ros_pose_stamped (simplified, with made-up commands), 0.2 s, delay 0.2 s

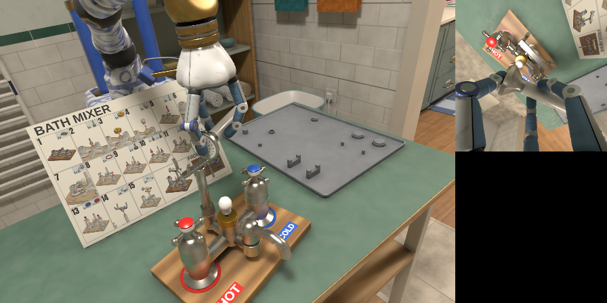R 675 -27 267, 0 3 -100, -47 88 3, 44, tips 0 -51 146, 18 11 146, -15 9 146. Base. Camera 1070 -242 498, -74 43 -52, 56 81 -13
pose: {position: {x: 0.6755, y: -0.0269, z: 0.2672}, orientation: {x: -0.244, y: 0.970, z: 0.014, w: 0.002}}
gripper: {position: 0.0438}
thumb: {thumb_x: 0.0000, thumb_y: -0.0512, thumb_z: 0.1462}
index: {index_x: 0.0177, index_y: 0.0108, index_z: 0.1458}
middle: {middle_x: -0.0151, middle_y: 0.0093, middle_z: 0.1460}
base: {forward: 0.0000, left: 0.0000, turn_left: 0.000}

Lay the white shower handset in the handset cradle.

pose: {position: {x: 0.6524, y: -0.0918, z: 0.2625}, orientation: {x: -0.129, y: 0.991, z: 0.016, w: 0.001}}
gripper: {position: 0.0289}
thumb: {thumb_x: 0.0000, thumb_y: -0.0368, thumb_z: 0.1446}
index: {index_x: -0.0033, index_y: 0.0018, index_z: 0.1348}
middle: {middle_x: 0.0059, middle_y: 0.0013, middle_z: 0.1350}
base: {forward: 0.0000, left: 0.0002, turn_left: 0.000}
